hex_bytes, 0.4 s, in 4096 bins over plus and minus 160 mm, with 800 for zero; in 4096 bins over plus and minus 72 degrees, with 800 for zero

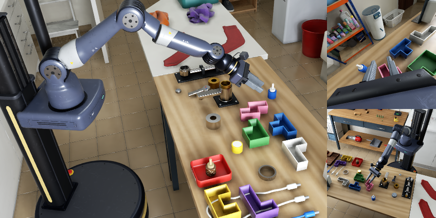R 291 819 1169, 77 60 -22, -27 0 -96, 32. Camera 1750, -6 60 79, 99 10 0

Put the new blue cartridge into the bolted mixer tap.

83F3E59CB8BC7F576BB48
